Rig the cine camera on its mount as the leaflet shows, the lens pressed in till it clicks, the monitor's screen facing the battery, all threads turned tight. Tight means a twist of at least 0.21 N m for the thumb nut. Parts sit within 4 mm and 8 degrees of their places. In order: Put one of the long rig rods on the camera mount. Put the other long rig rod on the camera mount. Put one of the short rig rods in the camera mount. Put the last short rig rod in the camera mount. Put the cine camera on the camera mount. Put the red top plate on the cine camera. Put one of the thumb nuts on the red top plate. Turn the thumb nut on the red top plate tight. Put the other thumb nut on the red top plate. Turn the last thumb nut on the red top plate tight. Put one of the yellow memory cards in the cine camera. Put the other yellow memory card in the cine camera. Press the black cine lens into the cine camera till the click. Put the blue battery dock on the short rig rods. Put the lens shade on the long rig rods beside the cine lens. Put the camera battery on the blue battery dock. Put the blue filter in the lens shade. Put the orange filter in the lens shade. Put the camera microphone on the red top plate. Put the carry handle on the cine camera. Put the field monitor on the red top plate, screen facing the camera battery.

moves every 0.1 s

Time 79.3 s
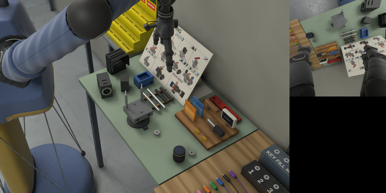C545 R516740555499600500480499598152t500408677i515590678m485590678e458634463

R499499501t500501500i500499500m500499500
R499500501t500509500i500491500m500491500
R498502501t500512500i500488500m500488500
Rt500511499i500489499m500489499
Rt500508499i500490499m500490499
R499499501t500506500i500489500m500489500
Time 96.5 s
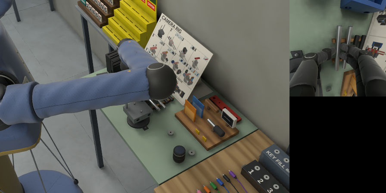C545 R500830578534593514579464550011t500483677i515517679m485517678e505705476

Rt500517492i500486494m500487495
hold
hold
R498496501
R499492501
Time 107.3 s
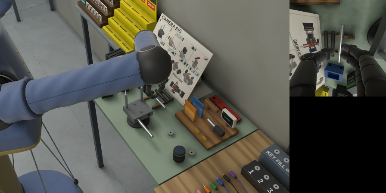C545 R509818580514597518417522448017t500479677i515519678m485519678e500683470

hold
R499508500
R499517500
R498522500
R499520501
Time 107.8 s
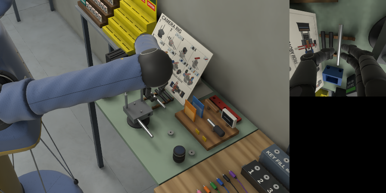C545 R509824580514597517417521448017t500479677i515519678m485519678e502687471

R499515501
R498511500
R499505500
hold
hold
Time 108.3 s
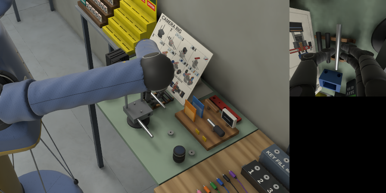C545 R509829580515597518417522448015t500481676i515519678m485519678e503691472

hold
Rt500502501i500495500m500495500
Rt500503501i500494500
Rt500503501i500494500m500494500
Rt500502499i500497499m500497499
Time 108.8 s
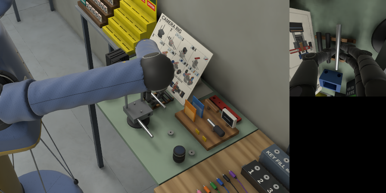C545 R509829580515597518417522448010t500483677i515516679m485516679e503691472

R499500501t500508496i500492496m500493497
Rt500515493i500488494m500489495
Rt500517492i500487494m500488494
Ri500486495m500488495
hold
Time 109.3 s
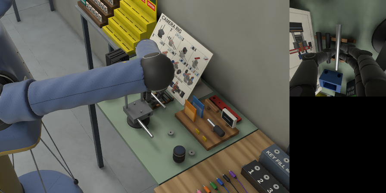C545 R509830580515597518417522448008t500484676i515515678m485515678e503691472

Rt500516493
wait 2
R499497501
R499493501
R499483500e497489498
R499472500e495482494
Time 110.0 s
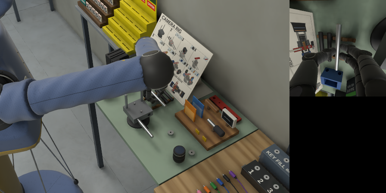C545 R509825580515597518417522448008t500484676i515515678m485515678e502689471

R498458499e492474491
R498447498e489469488
R499440497499500501500e487465486
R499439495e485465485
R500440491498500502500e485467483
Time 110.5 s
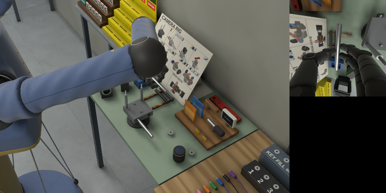C545 R509797578514598517417521448008t500484676i515515678m485515678e496672465

R500442487498500503500e484469481
R500443483498500503500e483470477
R500445477498500503500e482472473
R501452467498500503500e483478467
R502461458497500504500e484484461
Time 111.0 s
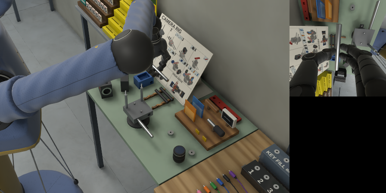C545 R510770565509599515416516448008t500484676i515515678m485515678e486656451

R502480449497500504500e488494458
R502499446497500505500e492503458
R502519448497500505500
R503532453497500504500
R502542460497500503500
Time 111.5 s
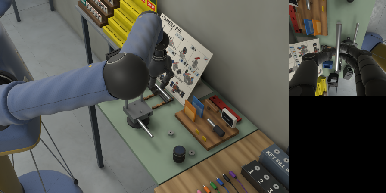C545 R511776539502599511415507447008t500484676i515515678m485515678e483658430

R501547466497500503500e508526481
R500551472497500503500e510528488
R501552477498501503500e512531493
R500556483498500503500e514532496
R500555488498500502500
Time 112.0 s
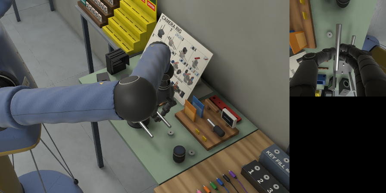C545 R512805526496600507415500447008t500484676i515515678m485515678e488673424

R499547493
R499535497
R499519499
hold
hold
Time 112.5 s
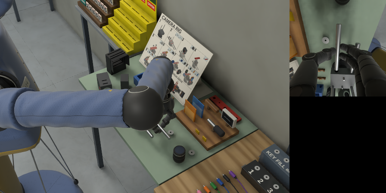C545 R512818524495600506415499447008t500484676i515515678m485515678e492682425

hold
hold
hold
R497498504
R494498508
R493498509
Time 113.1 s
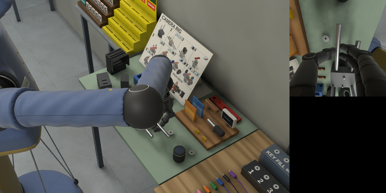C545 R511817526496600506415499447008t500484676i515515678m485515678e493682426

R494499508
hold
hold
R499498500500501500500
hold
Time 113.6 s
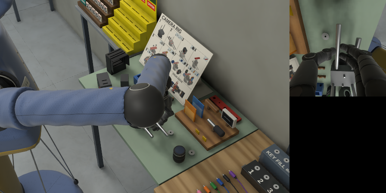C545 R510817527496600506415499448008t500484676i515515678m485515678e493682427

hold
R494499509e502499509
R489499517
R486498520
R489498517
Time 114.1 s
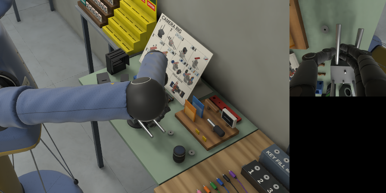C545 R506817533496600505415499448008t500484676i515515678m485515678e494682432

R493499510
R497499504
hold
hold
Rt500508497i500493497m500494498
Rt500499500i500499500m500499500
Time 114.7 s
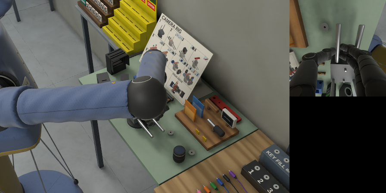C545 R506817534496600505414499448009t500484676i515515678m485515678e495682434

Rt500499500i500502500m500501500
Rt500498500i500503500m500503500
Rt500497500i500504500m500504500
Rt500494500i500506500m500506500
hold
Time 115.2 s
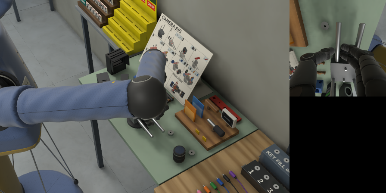C545 R505817535496600506415499448019t500478676i515520678m485520678e495682434

hold
hold
hold
R499495500
R500489498
R501483497
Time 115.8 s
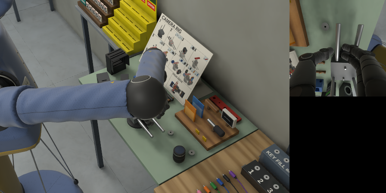C545 R506815534496600506415499448024t500476676i515522678m485522678e494681433

R501480497
R500484499
R499491500
hold
R499499501
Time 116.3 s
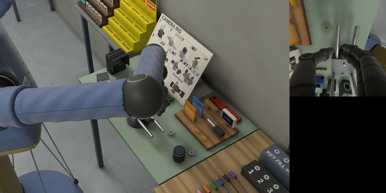C545 R506810533496600506415499448024t500476676i515522678m485522678e493678431

hold
R499492502500501499500i500499499m500499500
R499479503500504499500t500504499i500495499m500496499e495488499
R499469506500514499500t500502501i500497500m500497500e493484498
R499465509500528499500t500503499i500497499m500497499e494487497
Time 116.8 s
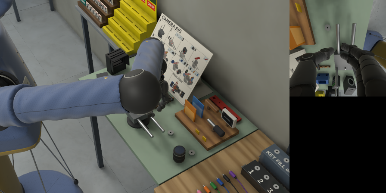C545 R506801535498600506408500460018t500478676i515519678m485519678e491673431

R500469513501537499500t500509497i500493498m500493498e496493499
R501473518502541499500t500502500i500498500m500499500e499495503
R502479522503541499500t500505499i500496499m500496499e502499509
R502484526503541499500t500496502i500504501m500503501e505501513
R502490528504541499500m500503501e506504517
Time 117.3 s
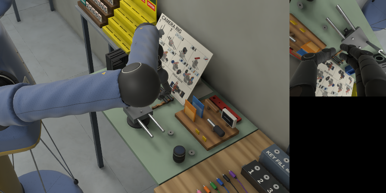C545 R508790545505599509405502532012t500482675i515516677m485516677e490670434

R502494530505541499500e508507519
R502498532506541499500e509510520
R502502533506541500500e511513523
R503506533507540500500e512517524
R503509534508541500500e512517525
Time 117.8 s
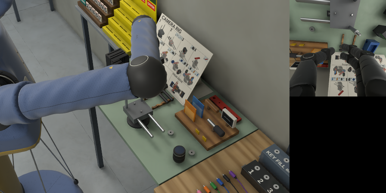C545 R510791562514598512451496587016t500480676i515519677m485519678e495675447

R503513533509540501500e511519524
R502515532509540501500e511522524
R502518530510540501500e511525524
R503520530511540501500e511526523
R502522527511539501500e510527522
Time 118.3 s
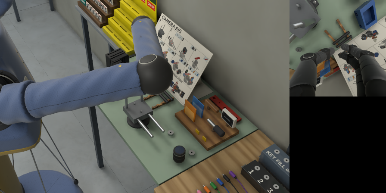C545 R513801578521596516521480596016t500480676i515519678m485519678e500685461

R501524525512540502500e510530519
R501524521513539502500e509532515
R500525517513539502500e508532512
R500526513512534502500e507532510
R500525510509524501500e506529505
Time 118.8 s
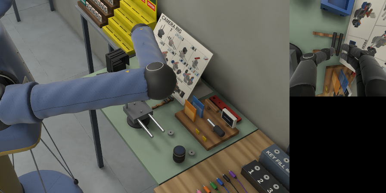C545 R514814587529594518575466557016t500480676i515519678m485519678e505700470

R499519506506514501500e504521503
R498510503
R499501501
hold
hold
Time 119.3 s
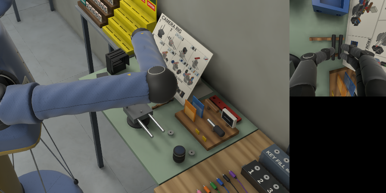C545 R514819588530594519579465550016t500480676i515519678m485519678e506704471

R499508501
R499517501
R499523500
R499521500499500499500
R498517500
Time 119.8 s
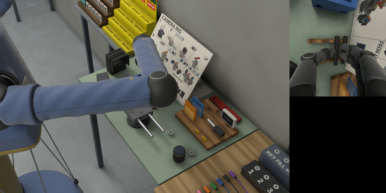C545 R514828588530594518579465550016t500480676i515519678m485519678e506711472

R499510501
R500504501
hold
Ri500500501
hold
Rt500503501i500497501m500497501
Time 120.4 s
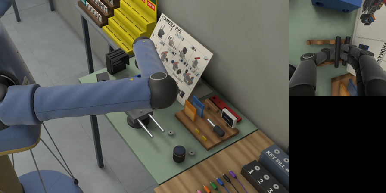C545 R514830588530594518579465550016t500480676i515518678m485519678e507713473

Rt500504500i500495500m500496500
Rt500505500i500495500m500495500
Rt500500499i500499500m500495500
Rt500507497i500495498m500496498
Rt500513495i500490496m500491496
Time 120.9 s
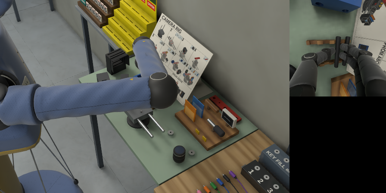C545 R514830588530594518579465550011t500482677i515516679m485515679e507713473

Rt500519492i500486494m500488494
hold
Rm500487495
hold
hold
R499497500e500499497
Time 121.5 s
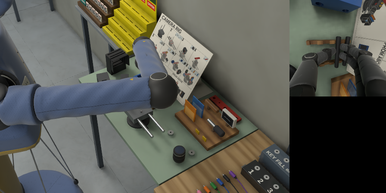C545 R514830588530594518579465550009t500484676i515515678m485515678e507713473

R499493500e499494499
R498484501
R497472501500500501500
R493458499498500504500
R489448497494500508500e494465503
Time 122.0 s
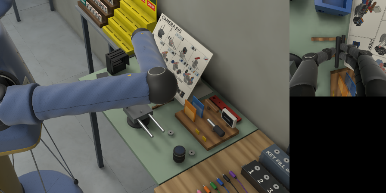C545 R512817587527595517580468550009t500484676i515515678m485515678e506706471

R483444497492500511500e493463507
R477444495491500513500e492464508
R472448493491500513500e491466508
R469451492491500513500e485452511
R463455490491500514500e477437514
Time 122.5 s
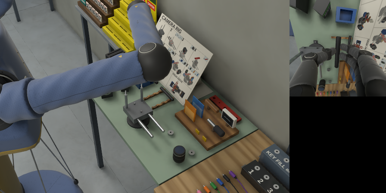C545 R499790583506600504584493553009t500484676i515515678m485515678e500684475

R459459489490500514500e471431516
R452468487489500516500e470438520
R449481486488500518500e480463520
R453505486488500519500e497499521
R458527487488500519500e506518525
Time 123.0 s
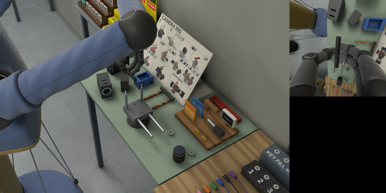C545 R475782576477596485581527552009t500484676i515515678m485515678e490661483

R468545491489500516500e511530529
R478552495491500513500e514538528
R485558497493500510500e516545525
R490558498496500507500e514545521
R494549499498500504500e511538515
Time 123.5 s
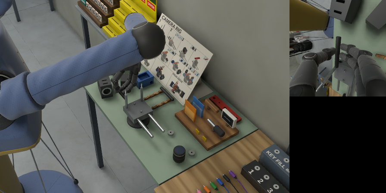C545 R465810573459587473574549547009t500484676i515515678m485515678e496680497

R497538500e508530510
R499521501e505517504
hold
hold
hold
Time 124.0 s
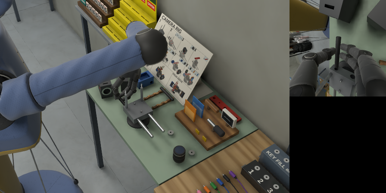C545 R465818573459587473573549547009t500484676i515515678m485515678e498688499

R501498497500501500500
R504498494t500516493i500486494
R505498493
R503499494
R501499497
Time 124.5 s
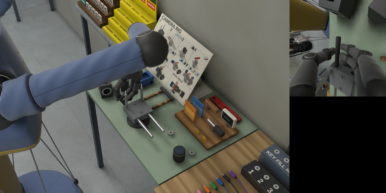C545 R467818570458587474574549546009t500484676i515515678m485515678e499687496

hold
hold
hold
R504499492
R509499484
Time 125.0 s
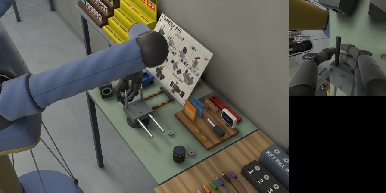C545 R468818568459587474574549546009t500484676i515515678m485515678e499687495

R511499481
R509498485e500495489
R505498492
hold
hold
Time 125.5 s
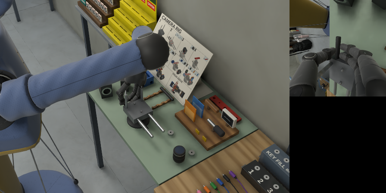C545 R472818563458587474573549547009t500484676i515515678m485515678e499685490

Rt500508497i500493497m500493497
Rt500501500i500499500m500499500
Rt500498500i500501500m500502500
Rt500497500i500502500m500503500
Rt500496500i500503500m500504500
R500500499t500495500i500506500m500506500
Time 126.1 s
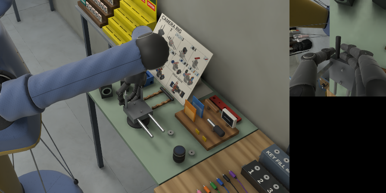C545 R472818563459587474573549547015t500480676i515518678m485517678e499685490

Rm500507500
Rm500508500
Ri500501500m500508501
Rm500508501
R502496501m500507501
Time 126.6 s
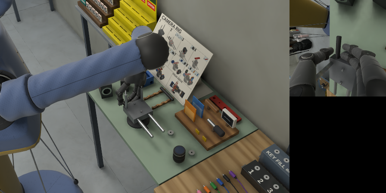C545 R471818563459587474573549547023t500476676i515523678m485521677e499685490

R503491504m500507501
R505485506
R506482507m500503501
R505485506m500501501
Rm500499501
